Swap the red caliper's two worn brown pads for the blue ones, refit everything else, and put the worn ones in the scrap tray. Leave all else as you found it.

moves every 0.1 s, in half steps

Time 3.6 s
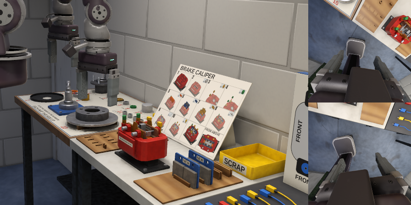C514 R464573530499600500582500443094e443449525 L427564611499600500582500443094e381457592

R496498499 L496498499
B503498495
B512493483
B523486467
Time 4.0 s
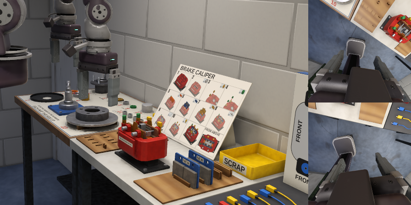C514 R466572527500600500580500440094e445449524 L431563610500600500580500440094e384457593

B534479451
B542473440
B547469432
B547468430
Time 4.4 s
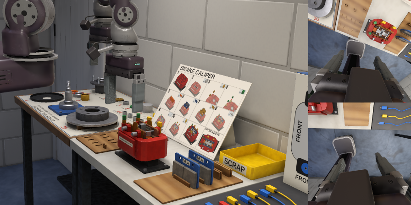C514 R485573517499600500568500427094e461449517 L466564605499600500568500427094e412457595

B545470432
B541473440
L490496498 B533479451
B523485466
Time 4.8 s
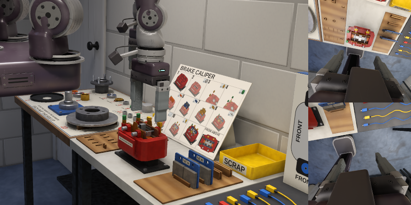C514 R499573502499600500555501417094e476449506 L495564592499600500555501417094e442457592

R492496503 B512493483
hold
hold
hold
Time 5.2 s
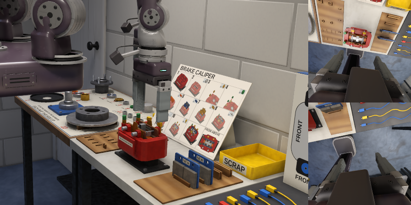C514 R499573501500600500554500416094e478449505 L496563591499600500554500416094e447456591

hold
hold
R502502501 L502502501
R497510501e498512499 L497512501e500512500
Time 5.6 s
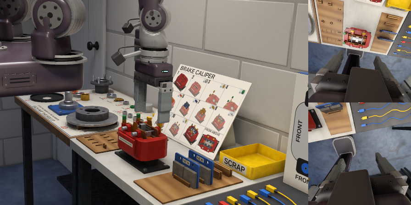C514 R500573501499600500554501416094e479449505 L497564591499600500554501416094e447457591

R493524501e498528499 L493526501e498528499
R493534501e497538501 L493534501e498538499
R497530501e498534499 L497528501e498532499
R500516500e500518500 L498516499e500518500
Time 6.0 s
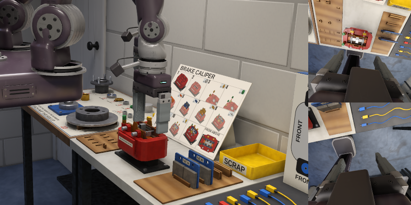C514 R500580501499600500554500416094e479456505 L497571591499600500554500416094e447463591

hold
hold
hold
hold
R500498511500494500460 L499502504500506500460
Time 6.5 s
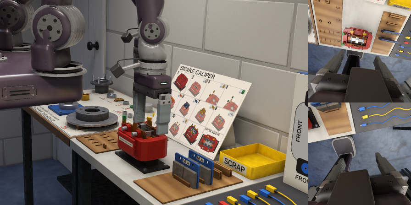C514 R500580501499600500554500416094e479457505 L496571591499600500554500416094e447464591

R503498525500486500460 L499508508500514500460
R506496539500476500460 L499514513500522500460
R510496551500470500473 L498518514500528500472
R514496557501464498500 L498520514500534500500
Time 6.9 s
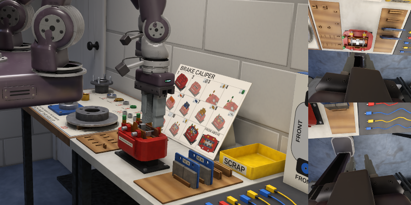C514 R502580508499600500566500425027e480457510 L497574593499600500541501409028e449466592

R513496559501462498500 L500522515500538500500
R512496561502460501500 L501522513501538498500
R512496561502460501500 L501522513499538497500
R512496561502460501500 L498522514500538500500
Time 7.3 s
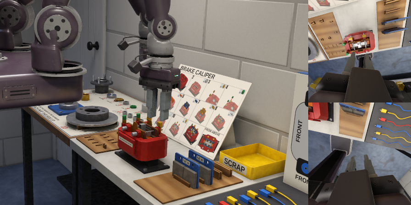C514 R505579521499600499584500447027e481457517 L498579596499600500514500401028e451469594

R512496561500460500500 L498522514500538500500
R512496561501460498500 L498520514500538500500
R512496561503460499500 L500520515500536500500
R512496561502462501500 L500520515501536498500
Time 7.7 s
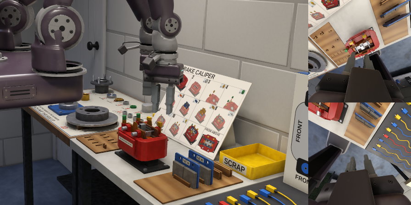C514 R508579533500600499596500473027e481458524 L498584599499600500486500401028e454472596

R513498559502462501500 L501520513501538498500
R514496562502460501500 L498522514500538500500
R512496561502460501500 L498522514500538500500
R511496558503464499500 L501522513500538500500
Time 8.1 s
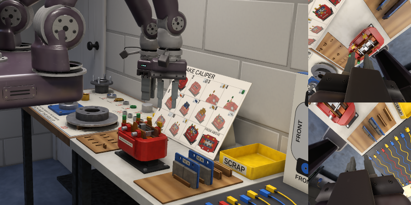C514 R511579546499600499600501501027e482460531 L498589602499600500459499409028e456475598

R511496552503468499500 L501522513500538500500
R508498540500474500500 L498524514500536500500
R504498527500482500500 L498524514501536498500
R501498513 L501526513501538498500
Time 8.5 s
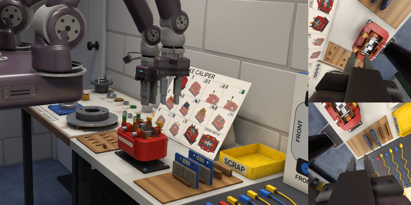C514 R514578555499600499598501520027e483462536 L499594605499600500436499423028e459480600

L501526513500538500500
R497498501 L499528513500534500500
L499526513500528500500
L499524508500520500500
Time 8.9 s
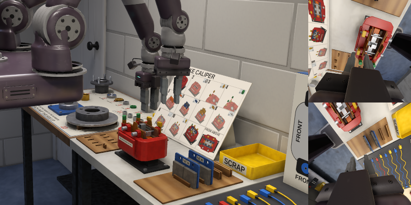C514 R514578555499600500598501521027e483462536 L499600608498600500419499441028e461485602

L500518506501512498500
L499510502
hold
L498498499500500500500
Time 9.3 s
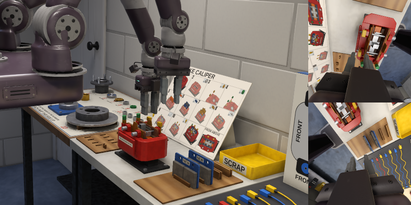C514 R514578555499600500598501521027e483462536 L500603609499600500416499446028e462487602

hold
R498498499500498500500
hold
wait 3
R496498500 L496498500
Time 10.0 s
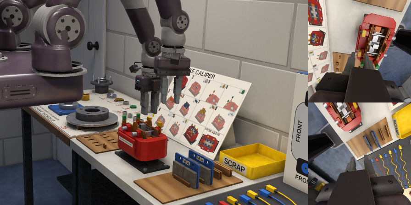C514 R514578555499600500598501522027e483462536 L500603609499600500416499446028e462487602

L494496500
R496496499
R496496499
hold
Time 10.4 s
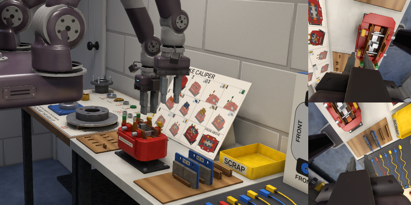C514 R514578555499600500598501522027e483462536 L499603609499600500416499446028e462486602

hold
hold
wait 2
L500512500
L503524499
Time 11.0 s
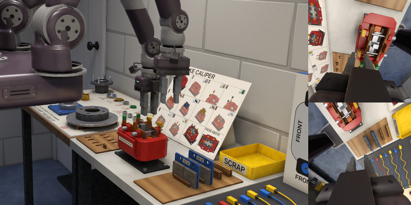C514 R513578555499600500598501522027e483462536 L499605609499600500416499446028e462487603

L503530499501500498500
L501526498
L498514499
hold
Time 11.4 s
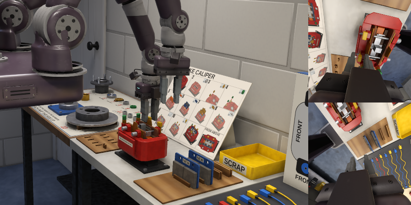C514 R514578555499600500598501522027e483462536 L500609609499600500416500446028e464491603

hold
L496498500498500499472
hold
L498500499500500500500
hold
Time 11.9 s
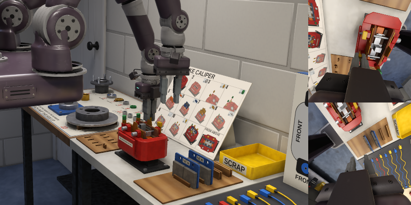C514 R514578555499600500598501522027e483462536 L500609609499600500416499446009e464491603

L498496499
L498484499
L498470499
L498460499
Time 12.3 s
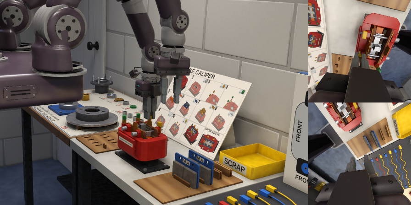C514 R514578555499600500598501522027e483462536 L500606609500600500416500446009e463489603

L498460506
L495466522
L494478543
L493498566
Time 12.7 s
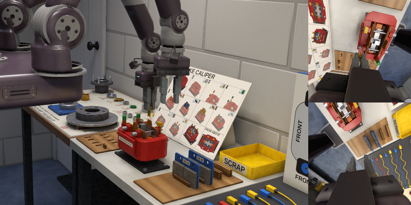C514 R513578555499600500598501522027e483462536 L499600613499600500416499446009e461484605

L492516583
L488530594
L488536599
L487540601
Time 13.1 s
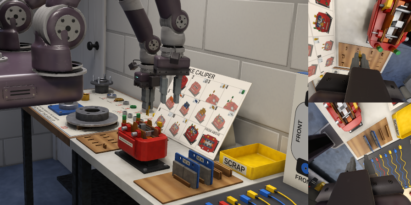C514 R514578555499600500598501522027e483462536 L498605632499600499416499446009e460491617

L487542601
L487544601
L489544601
L490544600
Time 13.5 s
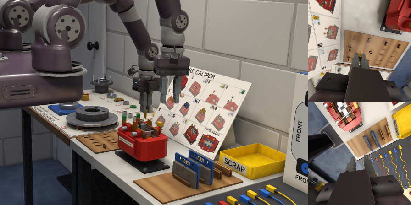C514 R513578555499600500598501522027e483462536 L496614653499600499416499446009e458503631

L490544595
L489542586
L491542572
L494538552
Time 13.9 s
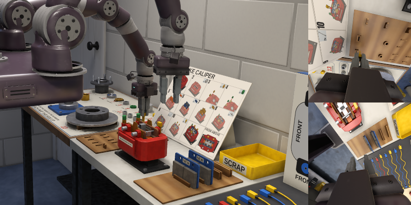C514 R513578555499600500598501522027e483461536 L494624671499600499416499446009e455518640

L497532529
L497518512
hold
hold
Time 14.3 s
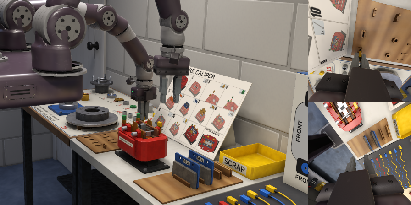C514 R513578555499600500598501522027e483461536 L494628675500600499416499446009e454524642

hold
hold
hold
L501498498
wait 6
L499498497
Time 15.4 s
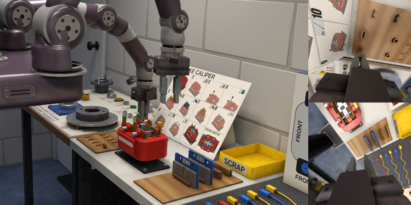C514 R513578555499600500598501522027e483462536 L494628675500600499416499446009e454524642

L498500495
L498504495
L497506497
L499508497
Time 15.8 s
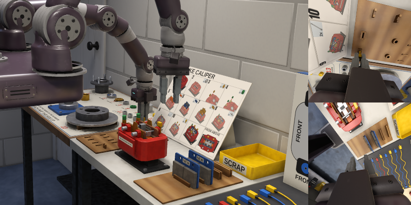C514 R513578555499600500598501522027e483462536 L494629675500600499416499446009e454525642

L498510499
L498510499
L498512499
L498498499
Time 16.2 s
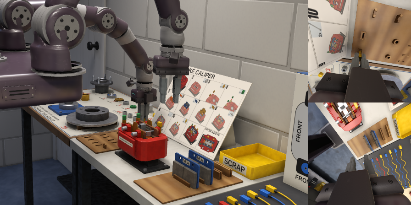C514 R513578555499600500598501522027e483462536 L494630675500600499416500446009e454527642

hold
hold
hold
hold
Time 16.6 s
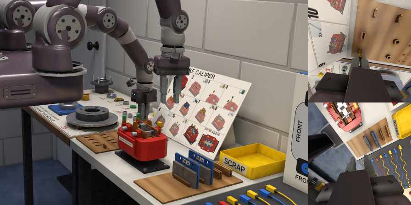C514 R514578556499600500598501522027e483462536 L494630675500600499416499446009e454526642

hold
hold
hold
hold
